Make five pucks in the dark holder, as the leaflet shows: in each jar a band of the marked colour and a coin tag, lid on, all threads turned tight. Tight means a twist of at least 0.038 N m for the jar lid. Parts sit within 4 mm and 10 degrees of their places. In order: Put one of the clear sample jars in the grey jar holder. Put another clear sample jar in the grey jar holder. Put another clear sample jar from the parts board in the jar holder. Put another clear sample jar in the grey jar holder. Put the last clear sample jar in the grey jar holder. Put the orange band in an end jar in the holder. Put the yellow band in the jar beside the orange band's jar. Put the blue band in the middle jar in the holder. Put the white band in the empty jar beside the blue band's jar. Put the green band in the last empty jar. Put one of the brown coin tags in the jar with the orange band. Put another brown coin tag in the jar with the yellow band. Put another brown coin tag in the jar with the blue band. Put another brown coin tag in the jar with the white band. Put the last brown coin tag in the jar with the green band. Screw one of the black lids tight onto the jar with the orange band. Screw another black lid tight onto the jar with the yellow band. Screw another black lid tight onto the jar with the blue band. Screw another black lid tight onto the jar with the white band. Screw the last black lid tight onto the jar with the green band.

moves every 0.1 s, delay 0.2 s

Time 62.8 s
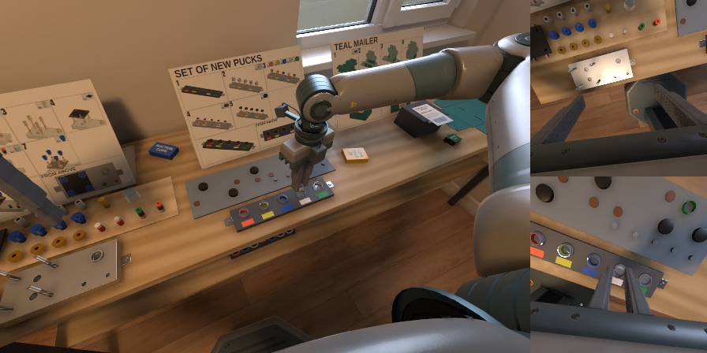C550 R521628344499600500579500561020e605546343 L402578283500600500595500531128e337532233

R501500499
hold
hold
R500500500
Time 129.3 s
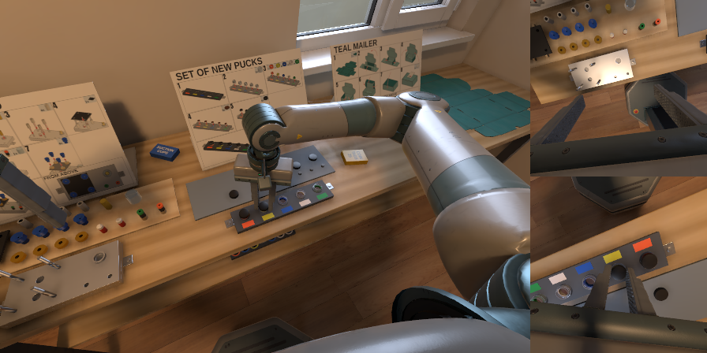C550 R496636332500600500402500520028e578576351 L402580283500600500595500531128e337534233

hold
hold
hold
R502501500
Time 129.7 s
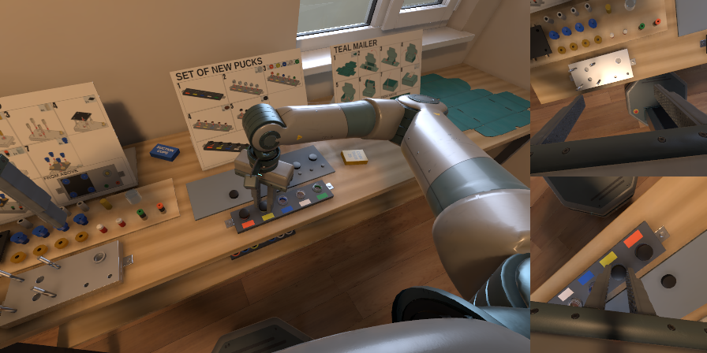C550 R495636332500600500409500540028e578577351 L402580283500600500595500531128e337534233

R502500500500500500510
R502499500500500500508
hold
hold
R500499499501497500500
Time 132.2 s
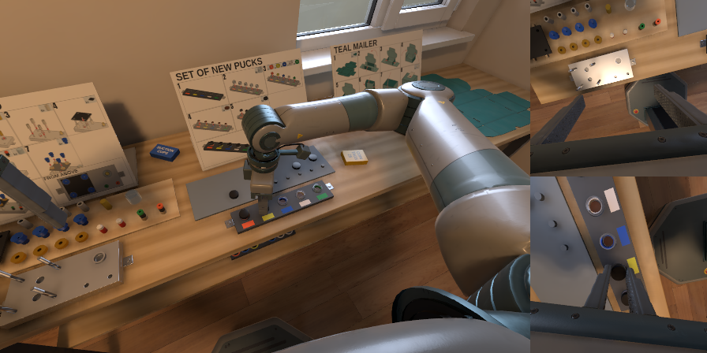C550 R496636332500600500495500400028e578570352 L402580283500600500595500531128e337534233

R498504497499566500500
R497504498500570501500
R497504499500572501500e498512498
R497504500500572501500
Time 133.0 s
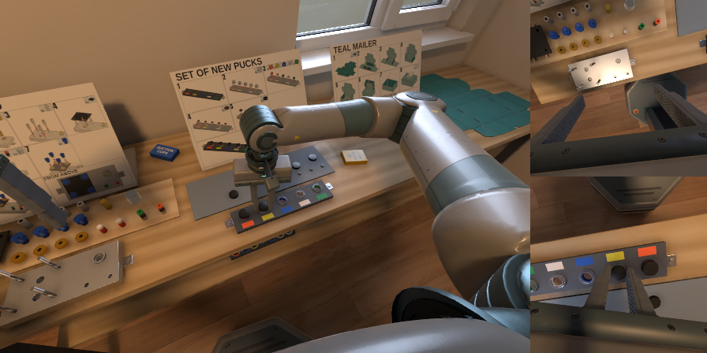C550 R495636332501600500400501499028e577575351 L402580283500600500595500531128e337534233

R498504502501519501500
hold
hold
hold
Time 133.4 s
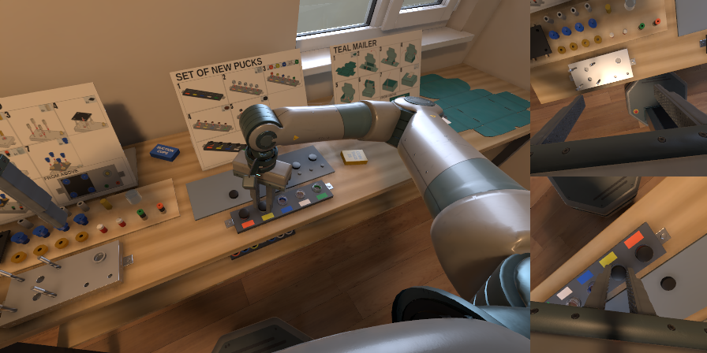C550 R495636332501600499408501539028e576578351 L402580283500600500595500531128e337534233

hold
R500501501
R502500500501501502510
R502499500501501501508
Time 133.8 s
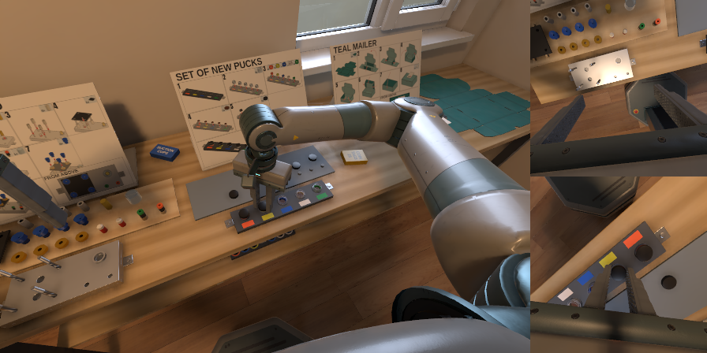C550 R495636332501600499408501540028e576578351 L402580283500600500595500531128e337534233

hold
hold
R501497498
R501492499500497501500
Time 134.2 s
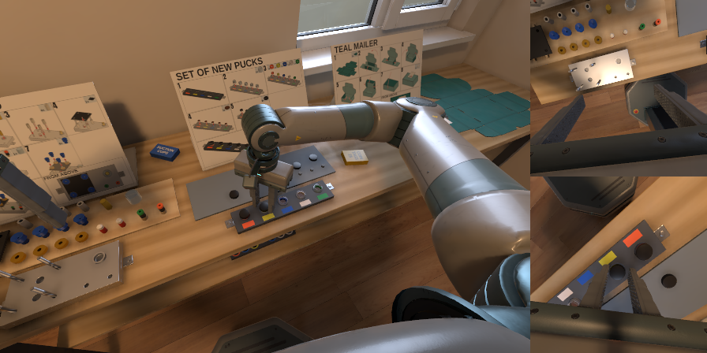C550 R496636332500600500409501541036e578578350 L402580283500600500595500531128e337534233

R499485500500491501500
R495483503500475500500e493485505
R491484505500457500503e489482506
R486489508500443500500
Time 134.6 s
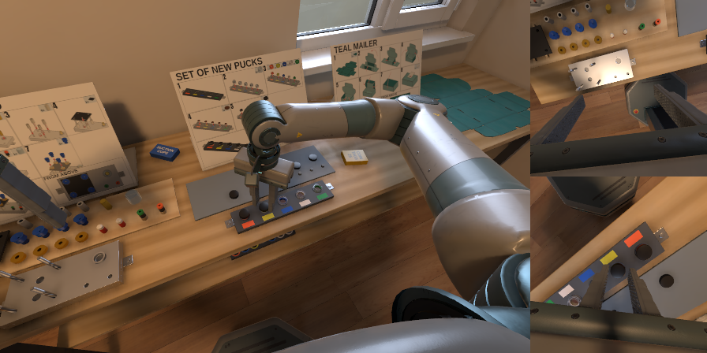C550 R495633332500600500406500535036e578577350 L402580283500600500595500531128e337534233

R483492509500436500500
R481496510500433500500
R481498511500432501500
R480499511500432501500
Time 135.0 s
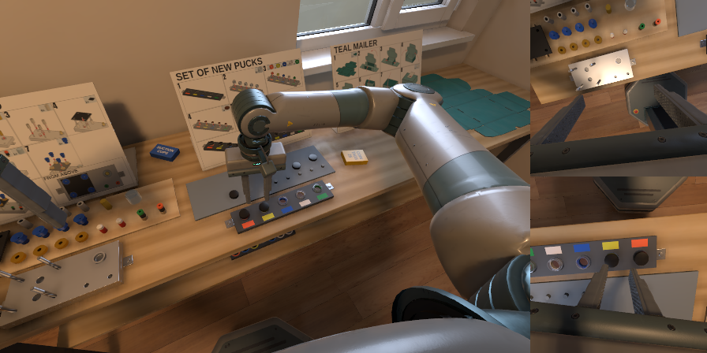C550 R490630335500600500404500471039e573572352 L402580283500600500595500531128e337534233

R480499511501432501500
R480499511501432501500e483490504
R481500511501432501500
R481501511500432500500
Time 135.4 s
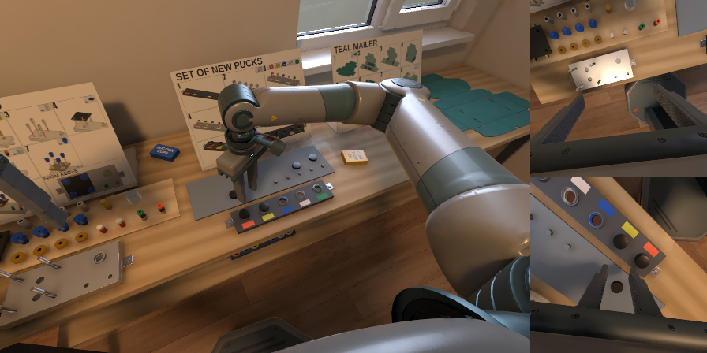C550 R483630338500600500454500411039e567570354 L402580283500600500595500531128e337534233

R481503511500432500500
R483506510500437500500
R487509508500444501500
R492511505500460501500
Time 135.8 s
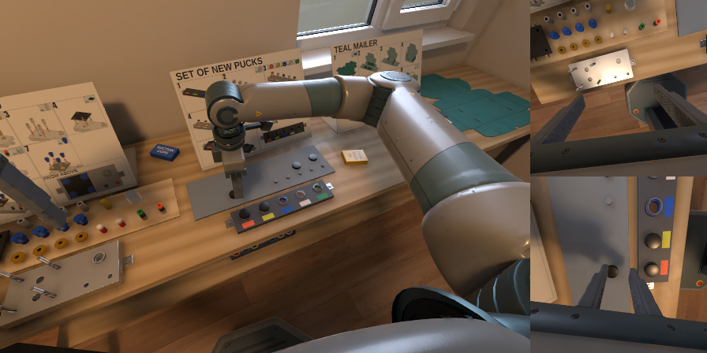C550 R476630342501600500532500405039e561567355 L402580283500600500595500531128e337533233

R495513503500475501500
R498510501
hold
R501501499501499500500
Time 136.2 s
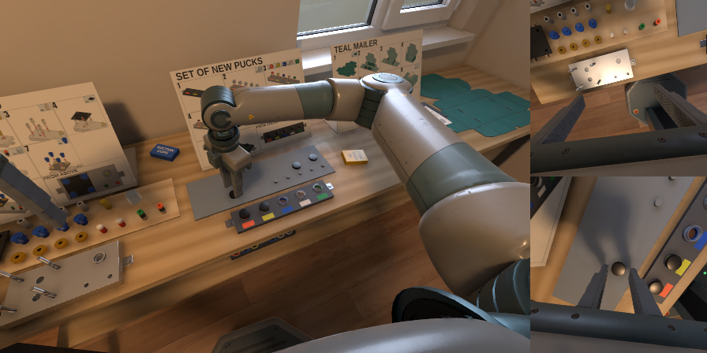C550 R473634344500600500570500429039e558568355 L402580283500600500595500531128e337533233

hold
hold
R501499500
hold
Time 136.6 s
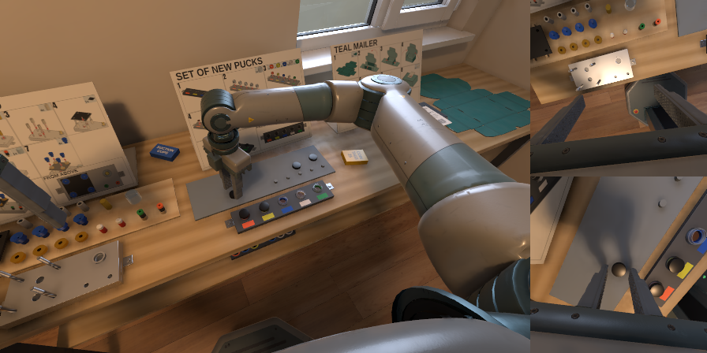C550 R473635344500600500571500430039e557568355 L402580283500600500595500531128e337533233

hold
R501499500
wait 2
R502503500
R502507500
R502510500
R501509500
R501506499
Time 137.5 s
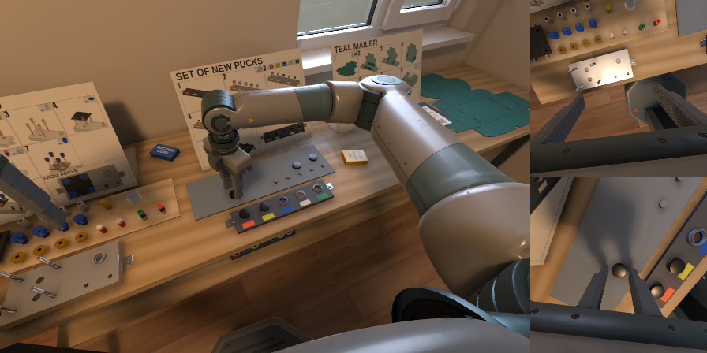C550 R473636345500600500571500430039e558569355 L402580283500600500595500531128e337533233

hold
hold
hold
R501499500500500500478
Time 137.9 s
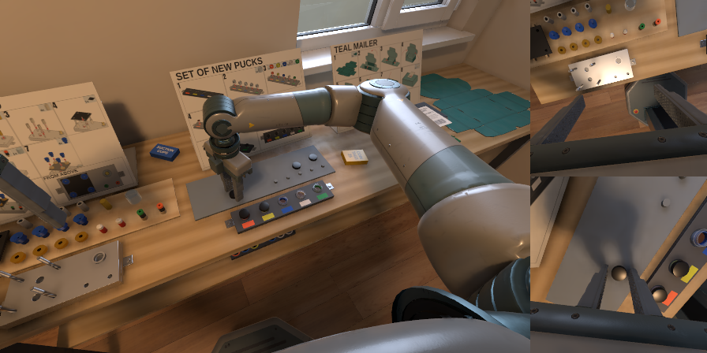C550 R473639345500600500571500430039e558571354 L402580283500600500595500531128e337533233

hold
hold
R501499499
hold
hold
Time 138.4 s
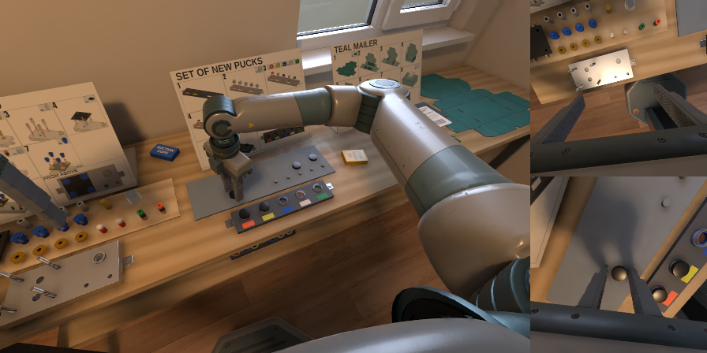C550 R473639345500600500571500430039e558571354 L402580283500600500595500531128e337533233

hold
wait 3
R502491499500497500500
R504482499500492500500
R512474497500476500500
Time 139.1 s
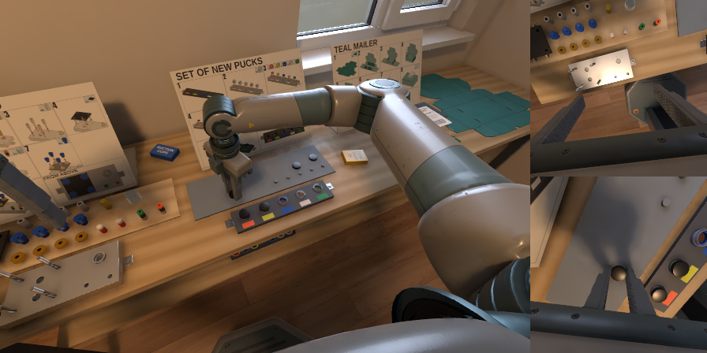C550 R473639344500600500572500430028e558571354 L402580283500600500595500531128e337533233

R522473495500458500500
R533479493500443500500
R540487492499436500500
R545494491499433500500
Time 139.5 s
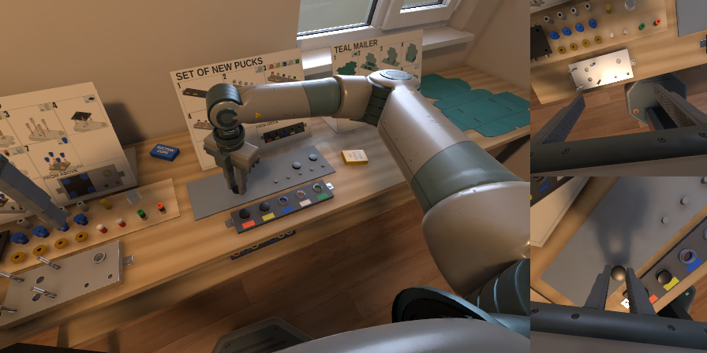C550 R476632344500600501586500449028e561566355 L402580283500600500595500531128e337533233

R546497490499433499500e544491493
R547499490500432499500
R546499490500433499500
R543502491500437499500
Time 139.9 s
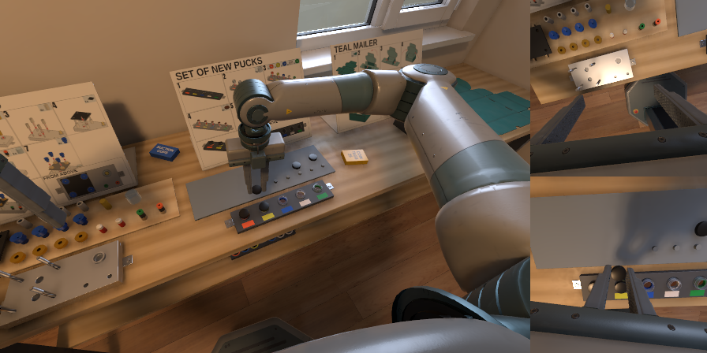C550 R492628341499600500595500532028e575562353 L402580283500600500595500531128e337533233

R537505492500445500500
R527509494500459500500
R517512496500473500500
R508509497500486499500
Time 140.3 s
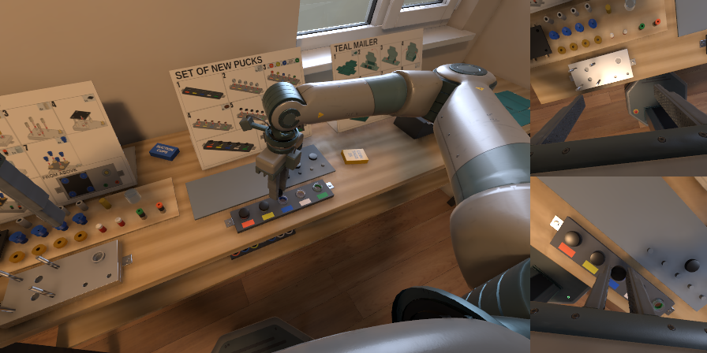C550 R506629339500600500550500586028e589561350 L402579283500600500595500531128e337533233

R503505498
hold
hold
hold
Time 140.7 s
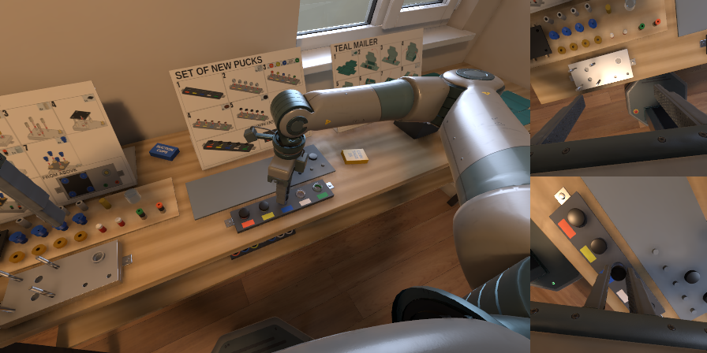C550 R509632338500600500535500594028e593562348 L402579283500600500595500531128e337533233

hold
R500501499
R500502499
R500504499
R501504500
R501503499
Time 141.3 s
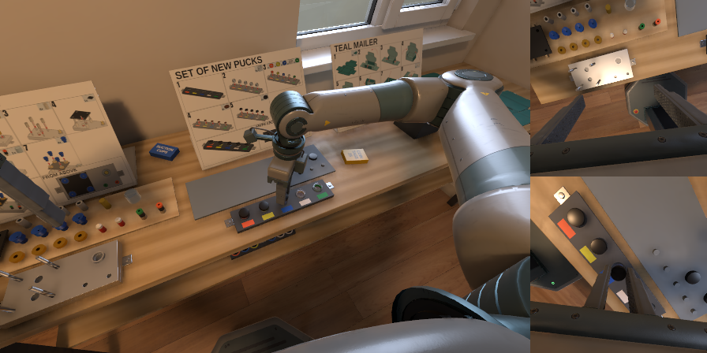C550 R509633338500600500535500594028e593563348 L402579283500600500595500531128e337533233

R501502499
hold
hold
hold
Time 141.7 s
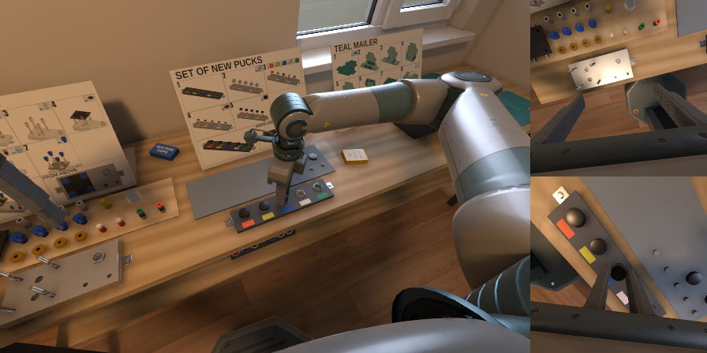C550 R509633338500600500535500594028e593563348 L402579283500600500595500531128e337533233

R501499499
R501497499
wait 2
R500500499
R500503499e501500500
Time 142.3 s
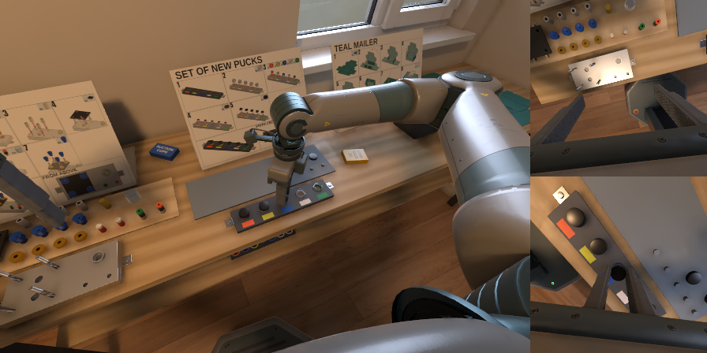C550 R509633338500600500535500594028e593563348 L402579283500600500595500531128e337533233

Re500500500
hold
hold
hold
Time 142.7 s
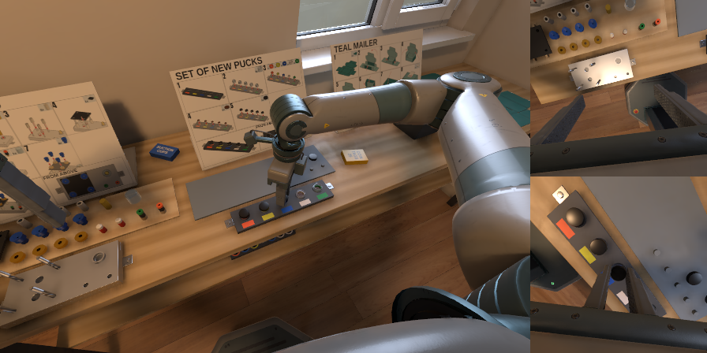C550 R509635338500600500535500594028e593564348 L402580283500600500595500531128e337533233

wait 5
R500501499500505500500
R500503499500514500500
R501503499500532500500
R501502499500549500500
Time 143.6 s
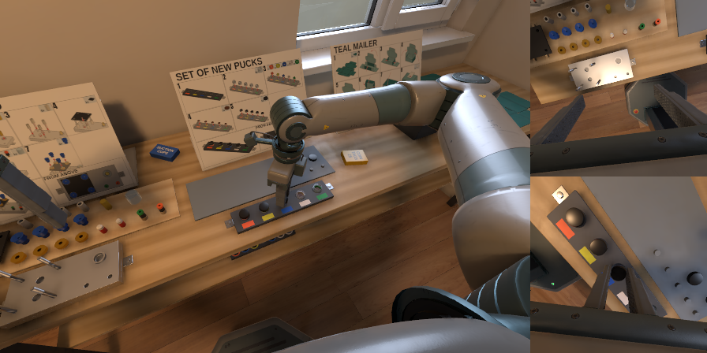C550 R509635338500600500536500593028e593564348 L402580283500600500595500531128e337534233

R501502499500561501500e500505499
R501502499500566500500
R501502499500568500500
R501502499500568500500
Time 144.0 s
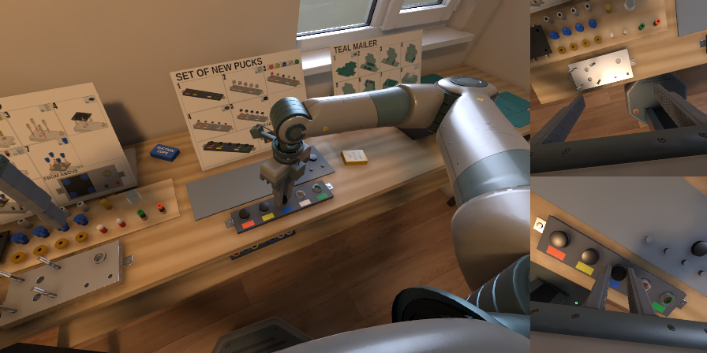C550 R509635338500600500575500566028e593566348 L402580283500600500595500531128e337534233

R501502499500569501500
R502502499500569501500
R502502499500569501500
R501502499500568500500e501506499
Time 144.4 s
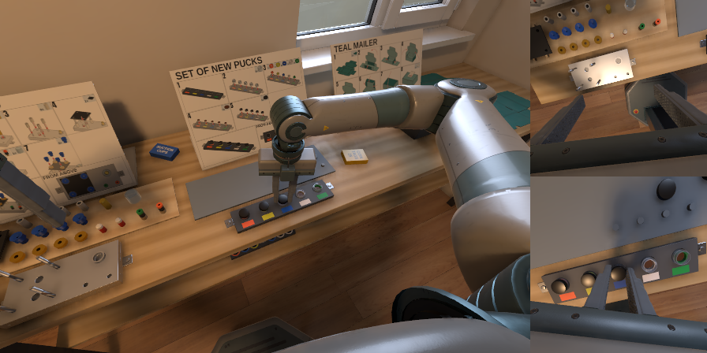C550 R509635338500600500600500503028e593567348 L402580283500600500595500531128e337533233

R501502499500568500500
R501502499500568500500
R501502499500569500500
R501502499500569500500
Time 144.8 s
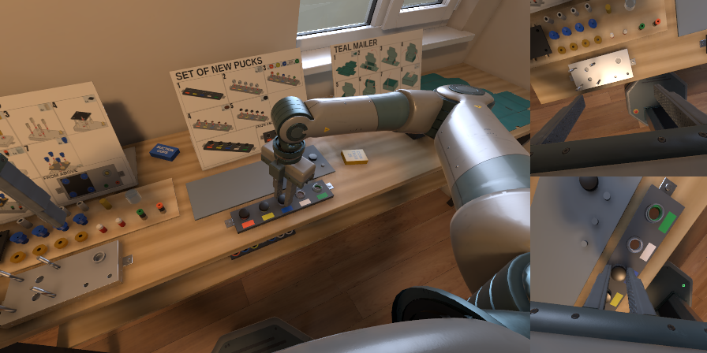C550 R509635338500600500564500423028e593570347 L402580283500600500595500531128e337533233

R501502499500569500500
R501502499500569500500e501509498
R501502499500569500500
R501502499500568500500
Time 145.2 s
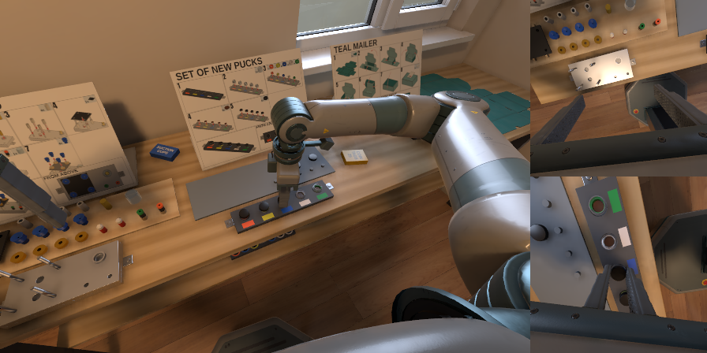C550 R509636338500600500489500401028e593573347 L402580283500600500595500531128e337534233

R501502499500568500500
R501502499500568500500e499509498
R500502499500569500500
R500502499500569499500
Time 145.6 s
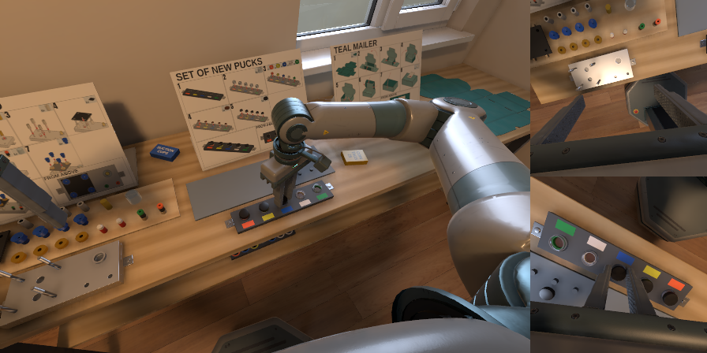C550 R509636338500600500428500431028e593576346 L402580283500600500595500531128e337534233

R500502499500569499500
R501502499500565499500e498509499
R501502499500546500500
R501502499500525500500
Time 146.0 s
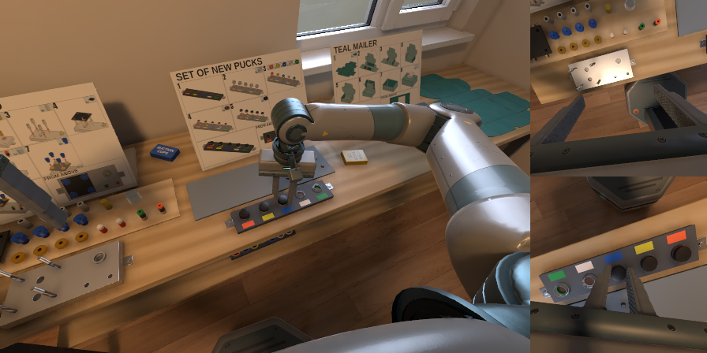C550 R509636338500600500401500514028e593579345 L402580283500600500595500531128e337534233

hold
hold
hold
hold
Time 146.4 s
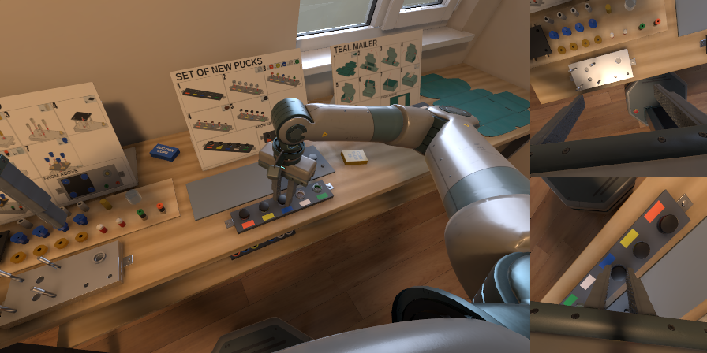C550 R509636338500600500414500551028e593580345 L402580283500600500595500531128e337534233

R501500499
R501499499500500500510
R501499499500500500508
hold
hold
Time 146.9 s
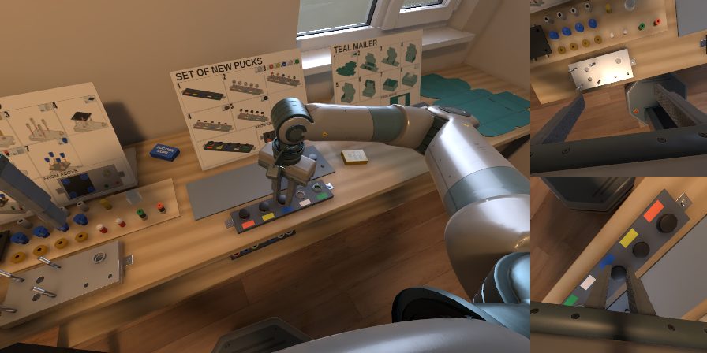C550 R509636337500600500415500552029e593580345 L402580283500600500595500531128e337534233

R501499499500496500500
R501499499500478500500
R501499499500457500500
R501499500500442500500e500491502
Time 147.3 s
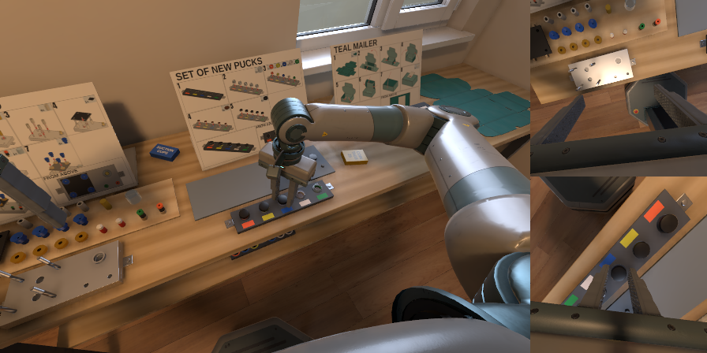C550 R509636337500600500414500552036e593580345 L402580283500600500595500531128e337534233

R501499500500436500500
R500499500500434500500
R500500499500433500500
R500499500500433501500
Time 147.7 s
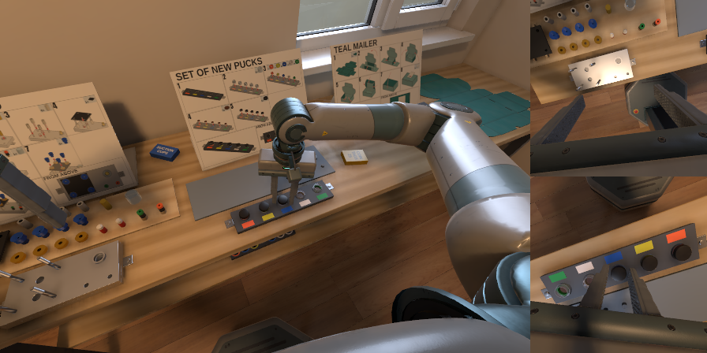C550 R509636337500600500400500506036e593578346 L402580283500600500595500531128e337534233

R501499500500433501500e502492501
R501499500500433501500
R501499500500436500500
R501499500500455500500
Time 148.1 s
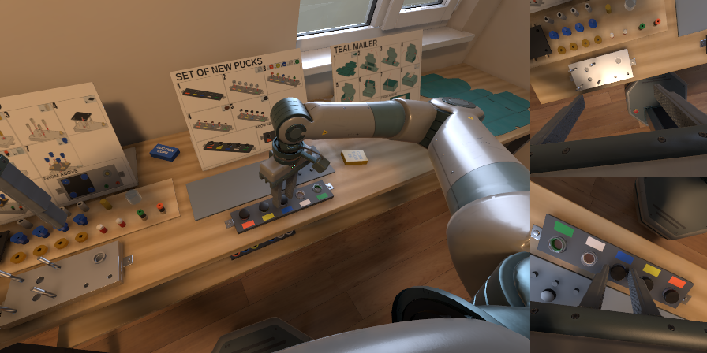C550 R509636338500600500432500427036e593575346 L402580283500600500595500531128e337534233

R501499499500476500481
hold
hold
hold
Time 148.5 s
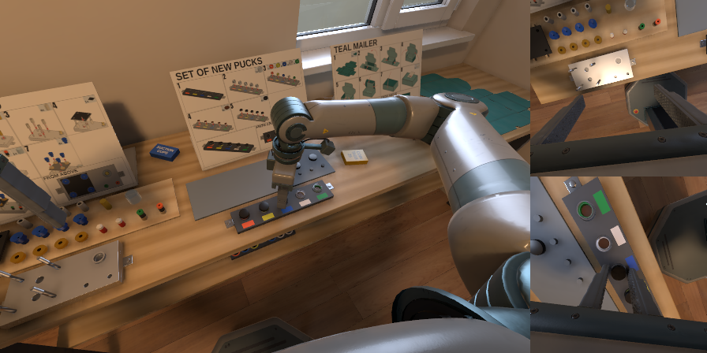C550 R509636338500600500483500401034e593573346 L402580283500600500595500531128e337533233

R500500500500502500500
R500502499500511500500
R500505499500524500500e498502500
R499505498500542500500
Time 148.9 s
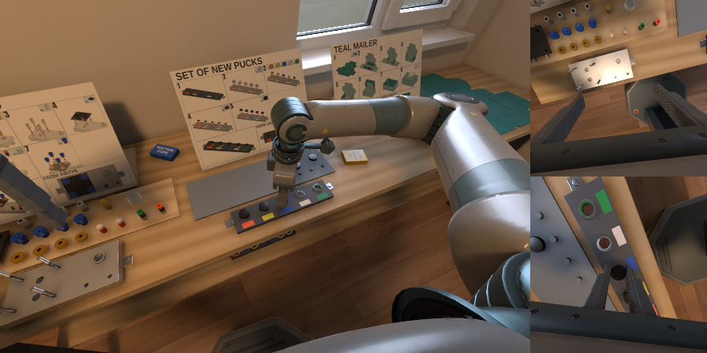C550 R509636338500600500485500401028e593573346 L402580283500600500595500531128e337533233

R499505497500556500500
R498504498500566500500
R497504498500570500500
R497504499500571501500
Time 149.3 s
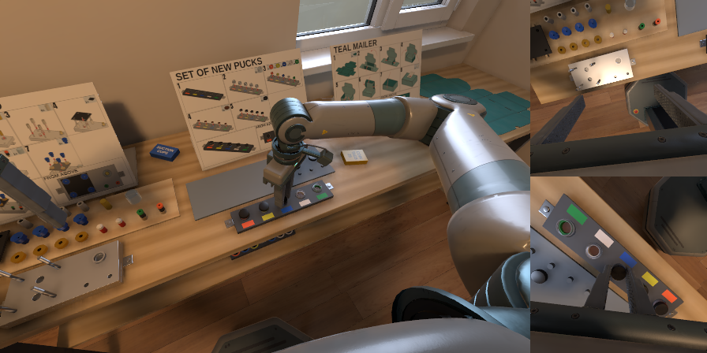C550 R509636338500600500439500421028e593574347 L402580283500600500595500531128e337534233

R497504500500571501500
R497504501500572501500e499510498
R498504502500569501500
R498504502500554501500
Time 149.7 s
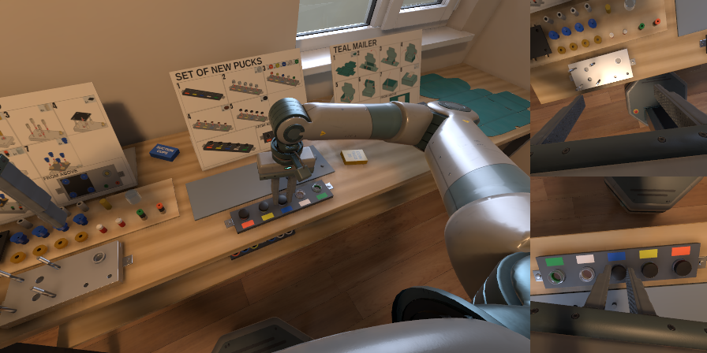C550 R508636338501600500400501491028e592578346 L402580283500600500595500531128e337534233

R498504501501537501500
R498504501501520501500
hold
hold
